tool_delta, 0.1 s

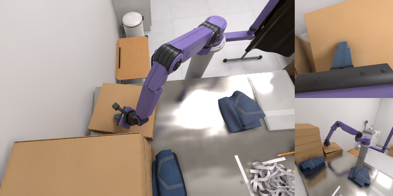R -211 709 198, -67 71 24, 33 -1 94, 0. Camera 818, -7 92 39, 100 7 0

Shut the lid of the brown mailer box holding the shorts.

R488499509502500498501
